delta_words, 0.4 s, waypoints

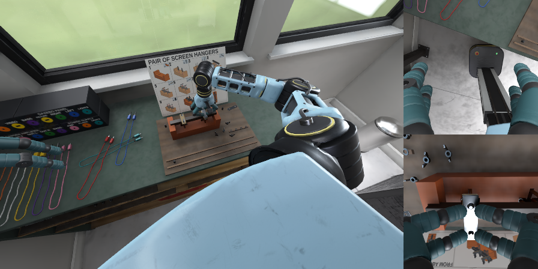R 12 516 439, 1 100 4, -95 2 -30, 8, tips 19 -12 109, 19 12 109, -19 12 109, -19 -12 109. L -342 251 62, 0 100 0, 81 0 59, 112, tips 19 66 131, 19 -66 131, -19 -66 131, -19 66 131. Base. Head -36 58. Camera 630, 0 85 52, 100 0 0

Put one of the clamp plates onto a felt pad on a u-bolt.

R down 12 away 2 tipnear 2 tipleft 1 close 8t500505496i500492494m500492494r500508494 L right 0 B500500500
